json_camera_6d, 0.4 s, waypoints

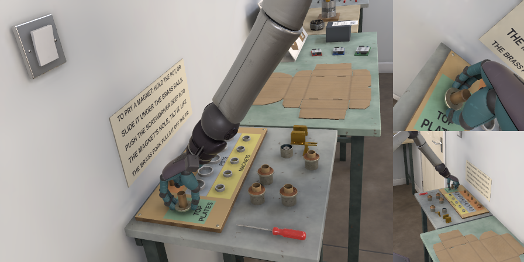R -31 166 895, 15 88 44, -92 -3 39, 33, tips 15 21 125, 24 71 125, 6 69 125, -10 43 56, -22 42 51. Base. Camera 554, -15 -88 -44
{"arm": {"position": [-0.031, 0.166, 0.895], "rotation": [-0.358, 0.466, -0.809, -0.921, -0.033, 0.389], "gripper": 0.033, "thumb": [0.015, 0.021, 0.125], "index": [0.024, 0.071, 0.125], "middle": [0.006, 0.069, 0.125], "ring": [-0.010, 0.043, 0.056], "little": [-0.022, 0.042, 0.051]}, "base": [0.000, 0.000, 0.000]}

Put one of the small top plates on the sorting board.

{"arm": {"position": [-0.029, 0.168, 0.896], "rotation": [-0.358, 0.467, -0.808, -0.921, -0.035, 0.388], "gripper": 0.046, "thumb": [0.015, 0.015, 0.125], "index": [0.024, 0.079, 0.125], "middle": [0.006, 0.078, 0.125], "ring": [-0.010, 0.042, 0.058], "little": [-0.022, 0.041, 0.052]}, "base": [0.000, 0.000, 0.000]}
